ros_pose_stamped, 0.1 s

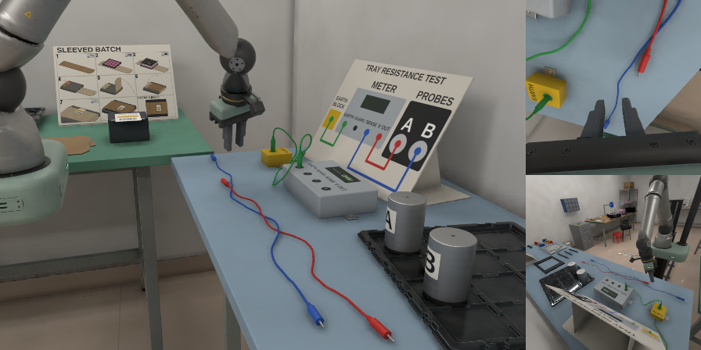R 522 70 890, 3 36 -93, -92 -35 -17, 24. Camera 253 -1042 1192, 28 91 -32, 96 -29 0
pose: {position: {x: 0.5217, y: 0.0705, z: 0.8903}, orientation: {x: -0.817, y: 0.547, z: 0.087, w: 0.160}}
gripper: {position: 0.0236}

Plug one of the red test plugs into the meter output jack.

pose: {position: {x: 0.5110, y: 0.0559, z: 0.8867}, orientation: {x: -0.781, y: 0.575, z: 0.153, w: 0.191}}
